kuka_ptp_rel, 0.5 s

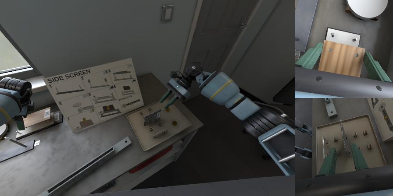R joints 84 29 -54 71 -74 91 -79, 538 -119 133, -31 67 -68, 91 41 -1, 32. L joints 82 49 -51 54 -140 100 112, 532 609 68, -20 42 -88, 90 44 0, 89. Torso joints 428. Base. Head -4 47. Camera 182 -6 558, 68 -5 -73, -7 -100 0

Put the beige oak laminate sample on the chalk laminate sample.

R: PTP_REL {A1 0.00, A2 0.01, A3 0.00, A4 0.05, A5 0.00, A6 -0.01, A7 0.03}
L: PTP_REL {A1 -0.86, A2 1.97, A3 0.47, A4 -0.34, A5 0.75, A6 -1.20, A7 -1.27}
L: GRIP(75.5)
